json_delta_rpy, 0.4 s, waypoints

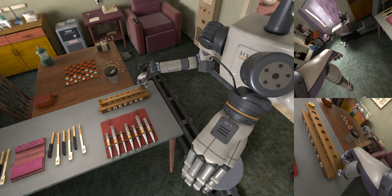R 200 -629 912, 0 0 -100, 23 -97 0, 24, tips 16 28 125, 23 72 126, 7 63 126, -10 40 66, -22 40 59. L 569 87 1418, 0 0 -100, -100 0 0, 96, tips 15 12 123, 21 -106 124, 4 -106 125, -13 -107 122, -28 -104 102. Base. Camera 748 147 1816, -40 -55 -74, -74 67 -10

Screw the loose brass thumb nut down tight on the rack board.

{"right": {"position": {"x": 2.4, "y": 0.9, "z": -1.2}, "rotation": {"roll": 0.0, "pitch": -0.3, "yaw": -2.4}, "grip": 0.04, "thumb": {"thumb_x": 1.6, "thumb_y": 23.0, "thumb_z": -8.8}, "index": {"index_x": -1.1, "index_y": -18.3, "index_z": -4.5}, "middle": {"middle_x": -1.0, "middle_y": -11.2, "middle_z": -6.8}, "ring": {"ring_x": 0.0, "ring_y": 0.3, "ring_z": -3.8}, "little": {"little_x": 1.1, "little_y": 0.0, "little_z": -3.3}}, "left": {"position": {"x": 2.9, "y": 1.1, "z": -1.3}, "rotation": {"roll": 0.0, "pitch": 0.1, "yaw": 0.0}}, "base": {"forward": 0.0, "left": 0.1, "turn_left": 0.0}}
